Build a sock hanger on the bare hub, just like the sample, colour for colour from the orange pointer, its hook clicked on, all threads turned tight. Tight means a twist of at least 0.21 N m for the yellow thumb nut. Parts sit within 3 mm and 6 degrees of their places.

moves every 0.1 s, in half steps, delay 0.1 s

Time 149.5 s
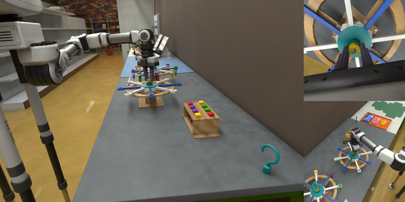C521 R491573501501600500573500432027e402519517

R497502501501620503500
R497502501501620503500
R497502501501620503500
R497502501501620503500
R497502501501620503500e503524503
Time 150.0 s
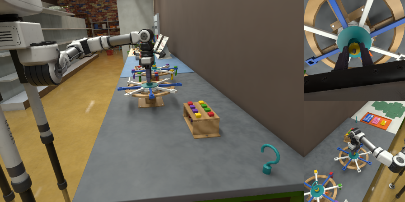C521 R491573501500600500473500404027e402524518

R497502501501618503500
R497502501501618503500
R497502501499620502500
R497502501499620502500e498492499
R497502501501620503500e496484499
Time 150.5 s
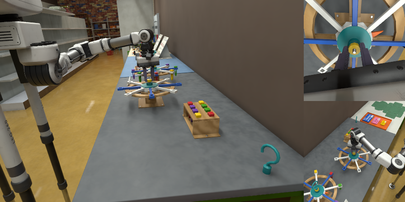C521 R491573501500600500402500479027e403529519

R497502501501620503500
R497502501499620502500
R497502501499620502500
R497502501501618503500
R497502501501608503500
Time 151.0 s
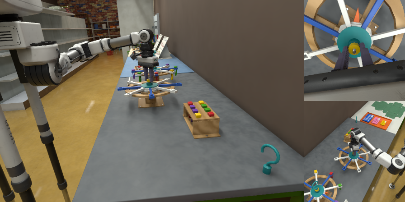C521 R491573501501600500437500577027e403529519

R497502501501590503500
R497502501501554503500
R497502501501520503500
hold
hold
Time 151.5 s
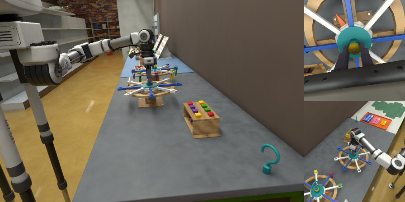C521 R491573501501600500485500599027e403531519

R500500500500500500500
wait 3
R500500500500500500510
R500500500500500500509
hold
hold
R500500500500496500500
R499500502502470501500
